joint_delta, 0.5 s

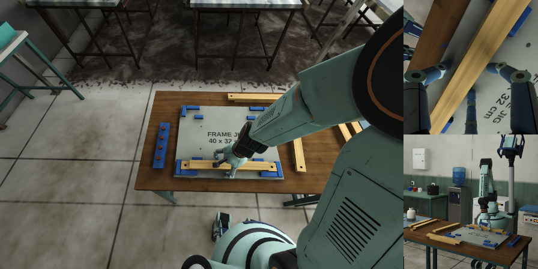R joints -23 19 140 34 12 -24, 269 171 33, 0 18 -98, 97 23 4, 67, tips 0 -48 147, 35 20 146, -31 20 145. Torso joints 286. Base. Camera 35 225 669, 47 11 -87, 22 -98 0

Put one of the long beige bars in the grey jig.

R542486527728504249501t500505500i500500500m494501502 B500500500
